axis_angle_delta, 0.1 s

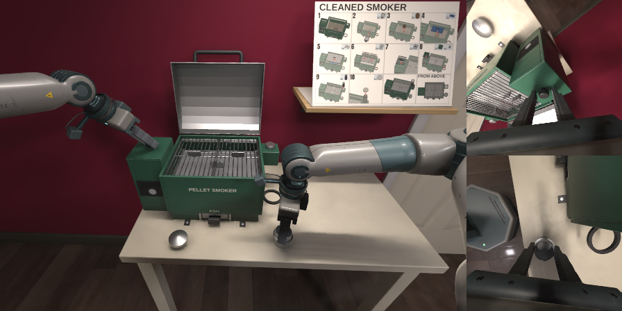R 479 -296 53, 0 0 -100, 82 -57 0, 49. L 791 48 252, 37 -44 -82, 77 64 0, 39. Base. Head -18 34. Camera 140 -28 607, 79 -25 -56, -31 -95 0

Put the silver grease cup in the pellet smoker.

right position: 0.0 0.0 0.6; rotation: 0.60 0.80 -0.03 0.1; gripper: 3.9
left position: -0.3 0.3 0.6; rotation: -0.64 -0.76 -0.08 0.1
base: 0.0 0.0 0.0
head: 0.2 0.0
